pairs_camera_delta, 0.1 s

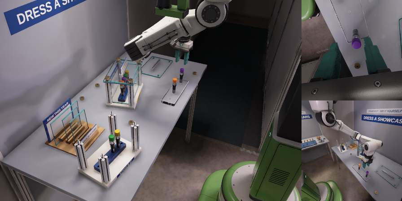R 173 -224 1473, -1 79 61, -84 -34 43, 42. Base. Camera 906, 1 -79 -61

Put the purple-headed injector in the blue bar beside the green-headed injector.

position x=+11 y=-11 z=+15 rotation rx=+0.4 ry=+0.0 rz=+0.0
